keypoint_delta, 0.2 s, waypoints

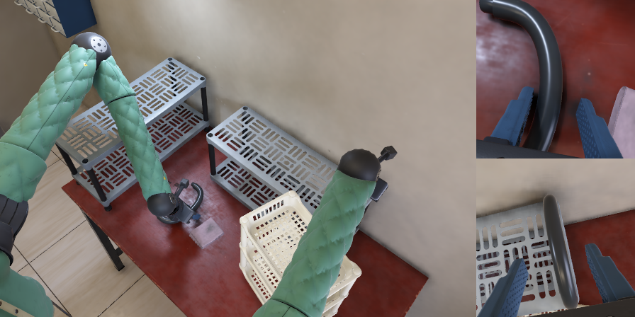R 330 847 577, 34 87 36, 73 -1 -68, 60. L -164 1218 725, 34 87 36, 73 0 -69, 45. Camera 1234, 0 78 62, 100 0 0

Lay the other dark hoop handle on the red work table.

R500501501 L498477498503501498496501504
